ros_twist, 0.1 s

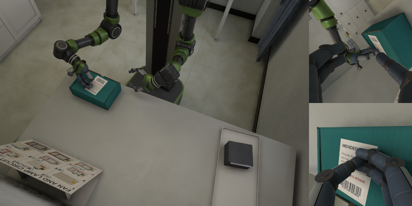R 524 -113 874, 23 53 -81, 28 -84 -47, 0, tips 0 -1 143, 12 1 144, -12 -4 143. L 391 85 948, 2 -94 -34, 64 27 -71, 50, tips 0 34 145, 12 -33 147, -12 -32 147. Base. Camera 929 520 1904, -43 -23 -87, -53 85 4

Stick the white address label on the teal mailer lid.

right_twist: {linear: {x: -0.142, y: -0.002, z: 0.001}, angular: {x: 0.00, y: 0.00, z: 0.00}}
right_gripper: {position: 0.000}
right_thumb: {thumb_x: 0.000, thumb_y: 0.000, thumb_z: 0.000}
right_index: {index_x: 0.000, index_y: 0.000, index_z: 0.000}
right_middle: {middle_x: 0.000, middle_y: 0.000, middle_z: 0.000}
left_twist: {linear: {x: -0.006, y: 0.000, z: 0.002}, angular: {x: 0.00, y: 0.00, z: 0.00}}
left_gripper: {position: 0.050}
left_thumb: {thumb_x: 0.000, thumb_y: 0.000, thumb_z: 0.000}
left_index: {index_x: 0.000, index_y: 0.000, index_z: 0.000}
left_middle: {middle_x: 0.000, middle_y: 0.000, middle_z: 0.000}
cmd_vel: {linear: {x: 0.000, y: 0.000}, angular: {z: 0.00}}
